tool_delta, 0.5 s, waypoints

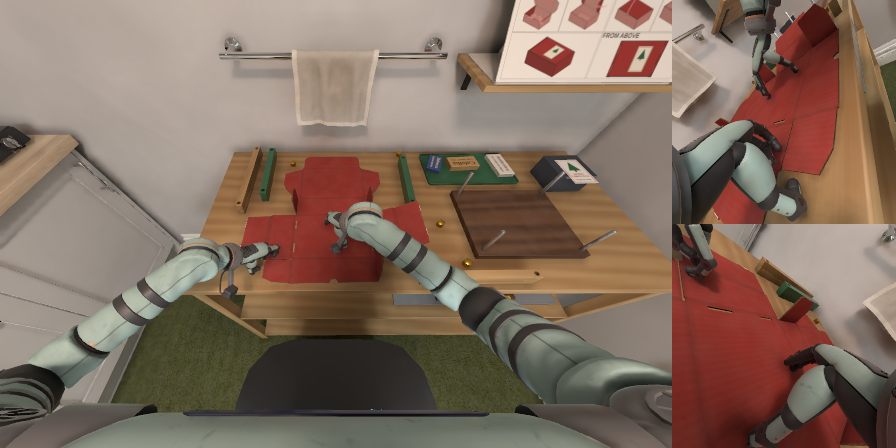R 0 571 369, -1 100 3, -53 -3 85, 81, tips 13 -11 102, 18 89 104, 3 90 105. L -195 584 279, 6 100 7, -69 9 -72, 26, tips 12 -12 90, 13 -66 92, 5 -37 62. Base. Head 0 50. Camera 584, 0 81 58, 100 0 0

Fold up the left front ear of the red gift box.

R499498510501501500492t503505501i500499501m501488502 L508490501505501500501t501500500i500500500m500500500 B500500500
